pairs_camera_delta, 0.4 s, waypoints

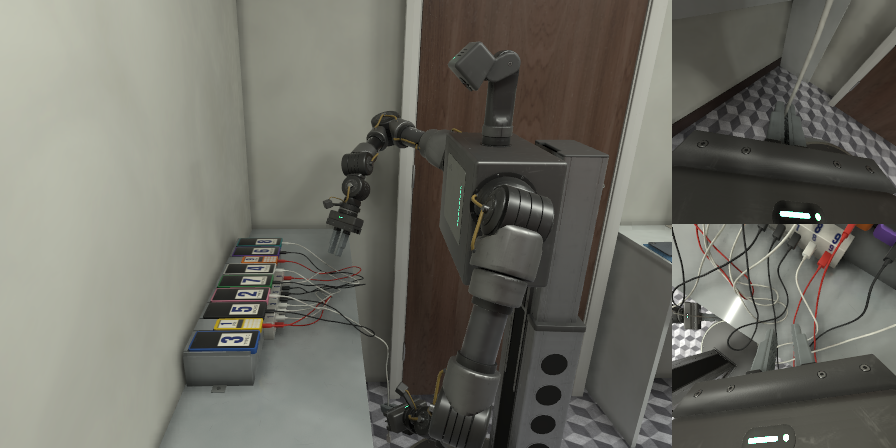R -2 85 1484, -32 95 0, -72 -24 66, 22. L 141 513 1312, -46 15 88, 86 -18 48, 3. Base. Camera 1502, 0 -94 -34

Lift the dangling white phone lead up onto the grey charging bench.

R: position x=+0 y=+0 z=+0 | L: position x=+19 y=-26 z=-74 rotation rx=+0.7 ry=-0.2 rz=+0.4 grip=-3 | base forward=+0 left=+0 turn_left=+0.0
